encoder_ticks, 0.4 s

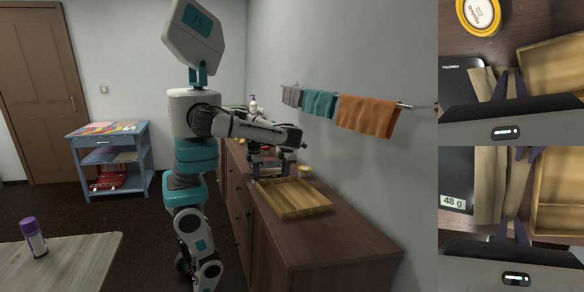R joints 78 14 -105 106 -113 77 -75, 367 -9 15, 11 -1 -99, -14 -99 -1, 17. L joints 72 -5 -90 50 -105 81 48, 521 -40 13, -1 0 -100, -14 -99 0, 19. Torso joints 395. Base. Camera -86 -929 588, 24 91 -35, 97 -26 -2
2930,2208,853,3252,759,2930,1191,17,2873,1993,1029,2622,859,2966,2600,19,395,0,0,2048

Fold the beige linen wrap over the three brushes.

2926,2208,852,3241,762,2924,1181,8,2869,1990,1028,2615,857,2961,2596,10,394,0,0,2048
